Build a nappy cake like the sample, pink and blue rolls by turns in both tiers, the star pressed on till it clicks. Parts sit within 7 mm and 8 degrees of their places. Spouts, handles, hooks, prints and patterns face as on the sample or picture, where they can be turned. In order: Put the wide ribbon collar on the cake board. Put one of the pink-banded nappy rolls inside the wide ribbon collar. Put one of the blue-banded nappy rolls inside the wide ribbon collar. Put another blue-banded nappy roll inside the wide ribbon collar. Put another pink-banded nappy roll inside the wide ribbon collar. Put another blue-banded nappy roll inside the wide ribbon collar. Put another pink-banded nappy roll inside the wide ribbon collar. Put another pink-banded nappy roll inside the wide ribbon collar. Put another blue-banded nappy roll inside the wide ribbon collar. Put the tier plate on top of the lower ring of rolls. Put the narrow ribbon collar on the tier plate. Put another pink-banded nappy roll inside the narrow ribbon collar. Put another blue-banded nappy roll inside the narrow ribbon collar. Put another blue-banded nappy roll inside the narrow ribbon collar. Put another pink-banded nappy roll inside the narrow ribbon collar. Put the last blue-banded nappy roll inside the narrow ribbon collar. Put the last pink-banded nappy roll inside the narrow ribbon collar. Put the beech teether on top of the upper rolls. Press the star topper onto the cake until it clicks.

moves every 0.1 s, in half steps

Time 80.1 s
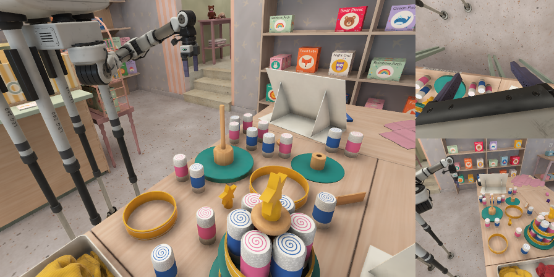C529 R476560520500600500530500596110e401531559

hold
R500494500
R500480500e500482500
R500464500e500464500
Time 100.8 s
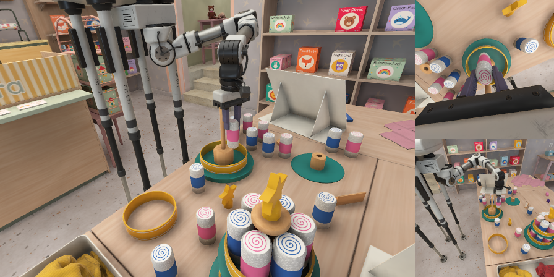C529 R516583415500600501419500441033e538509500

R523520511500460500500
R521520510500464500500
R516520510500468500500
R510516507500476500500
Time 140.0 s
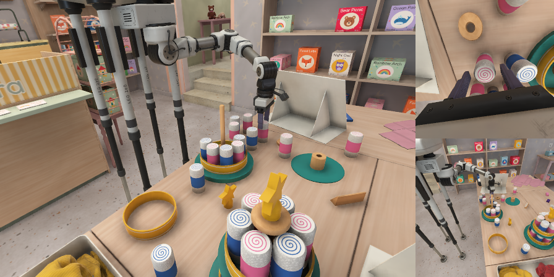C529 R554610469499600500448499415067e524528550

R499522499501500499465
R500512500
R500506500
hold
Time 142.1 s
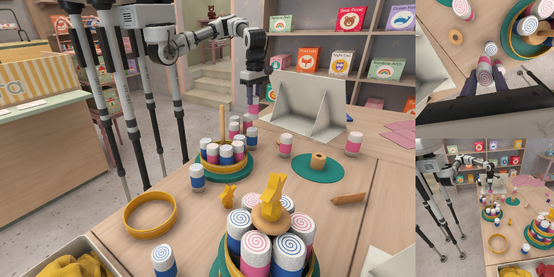C529 R539579460500600501417501444033e524510547

R421492432500534500500e533502445
R422500430499532501507
R429504435500530503500
R441504443500526500500
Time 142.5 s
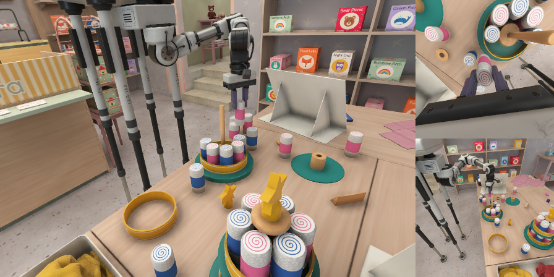C529 R524579446500600500406500465033e531511534

R456506459500520500500
R472508474500514500500
R487506487
hold
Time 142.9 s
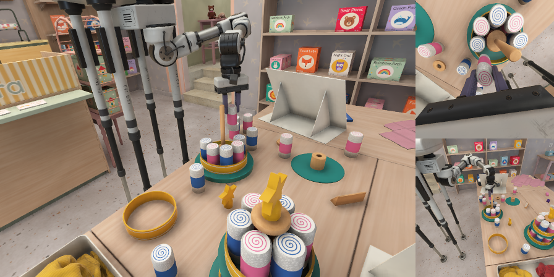C529 R517580439501600501403501476033e534511526

R500500500
hold
R500502500
R501518501
R501536501499500501500
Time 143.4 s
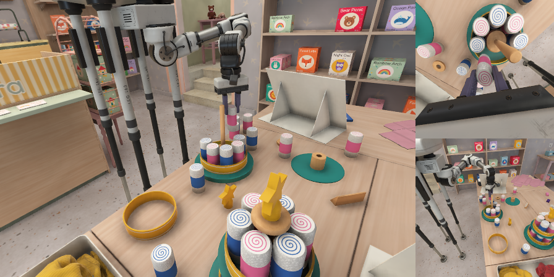C529 R517581439500600501403501475033e534511526

R501556501
R500570500
R500574500
R500570500
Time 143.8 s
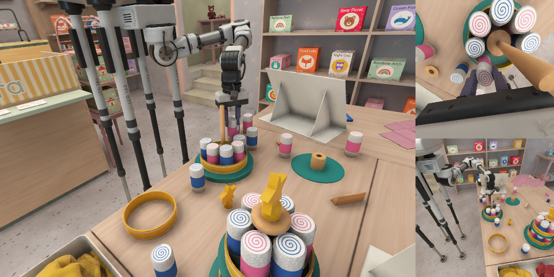C529 R517593439500600500403500475033e535518525

R500560500
R500548500
R500534500
R501522499500500500528
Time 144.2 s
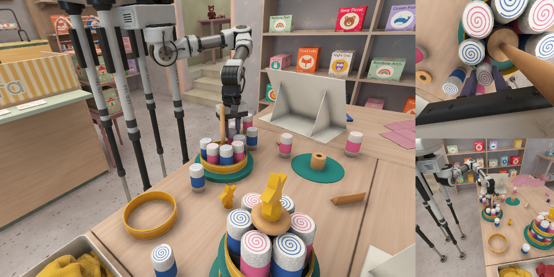C529 R517605440500600500403500475033e536524524

R500510500
R500504500
hold
hold
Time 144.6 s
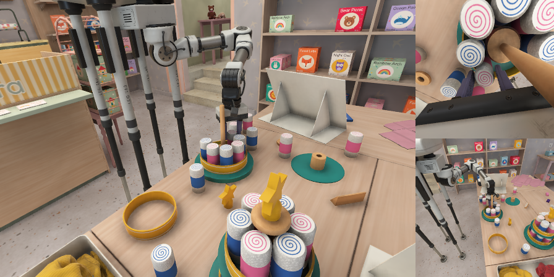C529 R517607439500600500403500476053e537524524

hold
hold
hold
R500480500
R501460501
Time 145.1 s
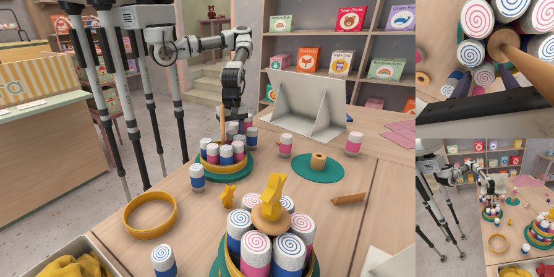C529 R517606439500600500403500475061e536524524

R501454507
R501460516
R504470541500498500500
R508478568e467486575
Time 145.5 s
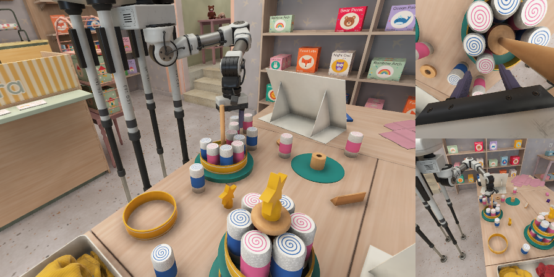C529 R517598442500600500403500475061e534518530

R514490588500498500500e456494595
R517500593500498500505
R518514586
R515526572
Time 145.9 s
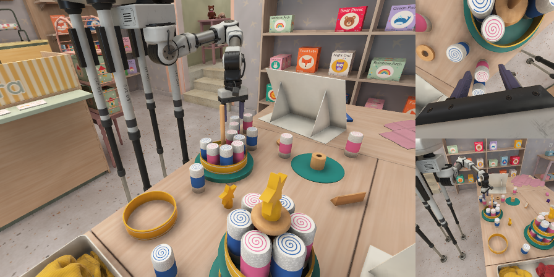C529 R520597462500600499404500474061e524517549

R511526551501498501500
R504522530
R501512513
R501504504
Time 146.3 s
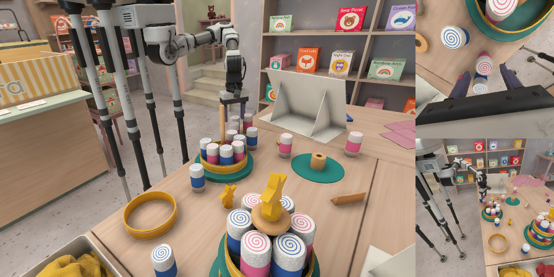C529 R522601469499600500404499473066e519519556

hold
hold
R500516500
R500534500
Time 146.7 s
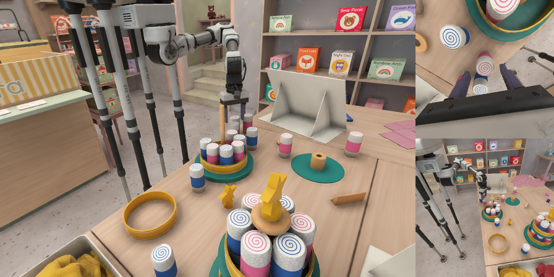C529 R522604469499600500404499473066e519519556

R500544500
R500540500
R500532500
R500522500499500499465
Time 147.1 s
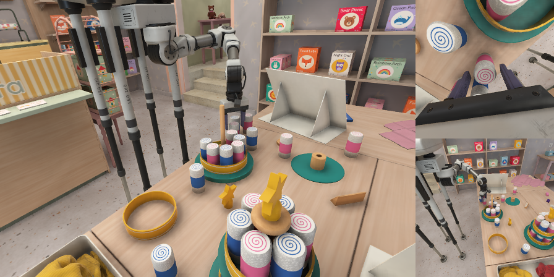C529 R522611469499600500404499473066e520524555

R500512500
R500504500
R500502500
hold
